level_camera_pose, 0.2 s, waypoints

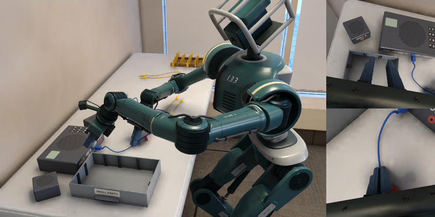R -158 770 1167, -36 85 -39, -74 0 67, 3. L -283 616 954, -56 81 17, 29 -1 96, 26. Base. Camera 1525, -2 46 89, 100 4 0
R460692542464585461426500567003 L429654488444581517529499596026 B500500500

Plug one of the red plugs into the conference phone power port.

R460692542464585461426500567000
